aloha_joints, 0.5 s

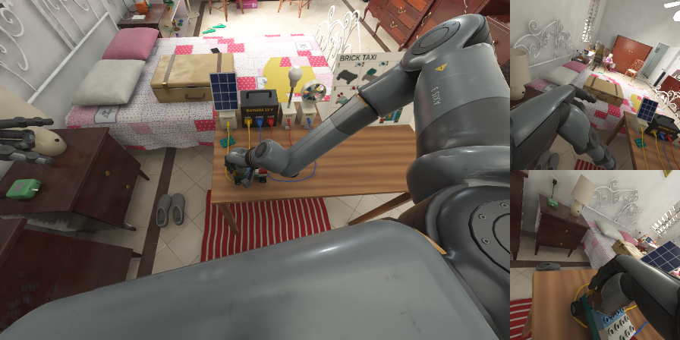R joints 88 55 -128 123 -7 -34 117, 441 -16 73, 3 11 -99, 80 59 9, 5, tips 17 36 123, 25 59 124, 6 56 124, -14 43 56. L joints -66 85 45 110 -24 31 169, 467 389 324, 24 -77 -59, -95 -31 1, 71, tips 17 13 122, 29 -105 124, 6 -44 79, -13 -39 71. Torso joints 675. Camera 114 -15 633, 49 -11 -86, -22 -97 0
[-1.160, 1.481, 0.792, 1.914, -0.415, 0.534, 2.957, 0.74, 0.017, 0.013, 0.122, 0.029, -0.105, 0.124, 0.006, -0.044, 0.079, -0.013, -0.039, 0.071, 1.537, 0.961, -2.232, 2.148, -0.127, -0.598, 2.040, 0.06, 0.017, 0.036, 0.123, 0.025, 0.059, 0.124, 0.006, 0.056, 0.124, -0.014, 0.043, 0.056, 0.675]

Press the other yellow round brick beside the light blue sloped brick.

[-1.158, 1.482, 0.788, 1.914, -0.414, 0.532, 2.954, 0.73, 0.017, 0.013, 0.122, 0.029, -0.105, 0.123, 0.006, -0.044, 0.075, -0.013, -0.040, 0.067, 1.541, 0.953, -2.239, 2.143, -0.133, -0.597, 2.053, 0.00, 0.017, 0.038, 0.122, 0.025, 0.058, 0.124, 0.006, 0.055, 0.123, -0.013, 0.043, 0.056, 0.676]
